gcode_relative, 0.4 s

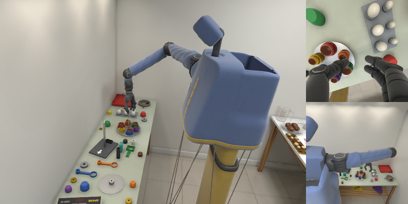R 555 -660 915, -9 1 -100, -49 -87 3, 43, tips 0 -34 177, 15 32 178, -15 32 178. Base. Camera 407 1218 1979, -3 -89 -46, -100 -1 8

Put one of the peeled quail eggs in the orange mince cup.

G91 G1 X-15.9 Y-89.8 Z0.7 A1.0 B8.7 C-24.3 S42.6
